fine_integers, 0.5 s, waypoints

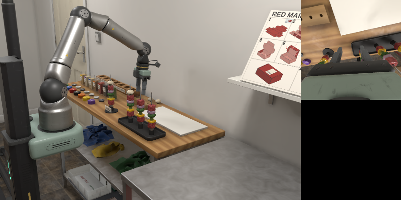R 533 57 1032, -9 1 -100, -14 -99 0, 56. Base. Camera -402 -1340 1532, 55 77 -31, 81 -58 0
53294,5687,103243,-31261,2127,1396,5585,0,0,0

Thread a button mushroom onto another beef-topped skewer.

65898,17641,97080,-31024,5964,-1559,5585,3,-3,-1
